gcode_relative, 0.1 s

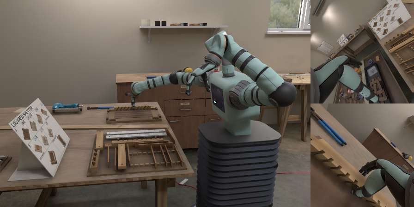R 554 -629 847, 8 -1 -100, -1 -100 1, 43, tips 12 11 104, 20 67 105, 5 66 105. L 342 373 1200, 0 0 -100, -94 -34 1, 81, tips 13 10 103, 18 -89 104, 3 -90 105. Base. Camera 644 1355 1441, -13 -95 -28, -99 13 0

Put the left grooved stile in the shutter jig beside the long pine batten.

T1 G91 G1 X-0.3 Y0.2 Z2.5 A0.0 B0.0 C0.0 S43.0
